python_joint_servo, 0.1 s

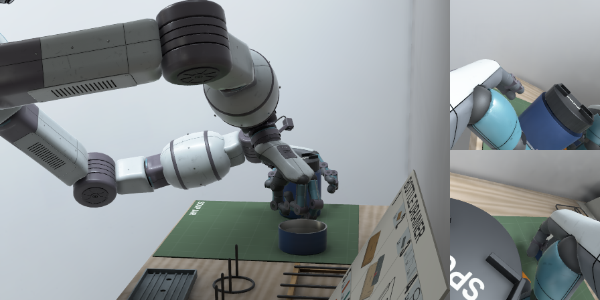R joints 132 15 -117 91 -103 94 -42, 775 -31 28, -3 -2 -100, 46 -89 1, 24, tips 24 27 134, 25 89 135, 8 54 93. L joints 64 31 -19 80 100 -61 15, 832 142 62, -23 -92 -33, -97 25 -2, 119, tips 22 14 152, 30 -130 153, 6 -130 155. Torso joints 399. Base. Camera 419 -1517 505, 14 97 -21, 99 -15 -2
right.servo_j([2.296, 0.262, -2.051, 1.591, -1.801, 1.645, -0.741])
right.gripper.move(0.024)
right.move_thumb(0.024, 0.027, 0.134)
right.move_index(0.025, 0.089, 0.135)
right.move_middle(0.008, 0.054, 0.093)
left.servo_j([1.125, 0.534, -0.335, 1.402, 1.751, -1.068, 0.254])
left.gripper.move(0.119)
left.move_thumb(0.022, 0.014, 0.152)
left.move_index(0.030, -0.130, 0.153)
left.move_middle(0.006, -0.130, 0.155)
torso.move(0.399)
base.move(0.000, 0.000, 0.000)

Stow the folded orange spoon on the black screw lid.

right.servo_j([2.274, 0.263, -2.062, 1.591, -1.819, 1.631, -0.728])
right.gripper.move(0.018)
right.move_thumb(0.024, 0.031, 0.133)
right.move_index(0.025, 0.086, 0.135)
left.servo_j([1.126, 0.534, -0.335, 1.400, 1.751, -1.069, 0.254])
left.move_index(0.030, -0.130, 0.154)
